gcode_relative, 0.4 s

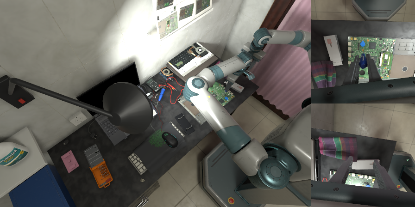R 497 -348 148, 0 0 -100, -100 1 0, 61. L 470 -160 123, 0 1 -100, -16 99 1, 20. Base. Camera 252 577 1131, 39 -27 -88, -65 -76 -5

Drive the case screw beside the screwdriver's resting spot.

T2 G91 G1 X2.3 Y-0.8 Z-0.4 A-0.1 B-0.2 C48.7 S0.0
